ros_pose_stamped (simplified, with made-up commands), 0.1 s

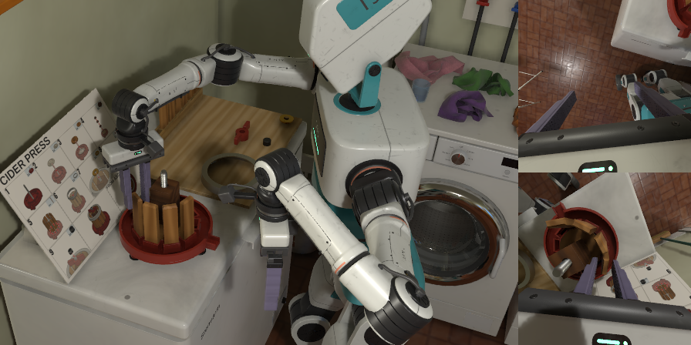R 553 9 166, 1 0 -100, 86 52 1, 32. L 270 340 259, 0 0 -100, 0 -100 0, 128. Base. Camera 377 1271 1243, -6 -78 -62, -100 5 5
right_pose: {position: {x: 0.5533, y: 0.0087, z: 0.1665}, orientation: {x: 0.492, y: 0.871, z: 0.002, w: 0.002}}
right_gripper: {position: 0.0318}
left_pose: {position: {x: 0.2699, y: 0.3397, z: 0.2588}, orientation: {x: 1.000, y: 0.001, z: 0.000, w: 0.001}}
left_gripper: {position: 0.1280}
base: {forward: 0.0000, left: 0.0000, turn_left: 0.000}

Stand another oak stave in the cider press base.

right_pose: {position: {x: 0.5533, y: 0.0087, z: 0.1775}, orientation: {x: 0.492, y: 0.871, z: 0.003, w: 0.002}}
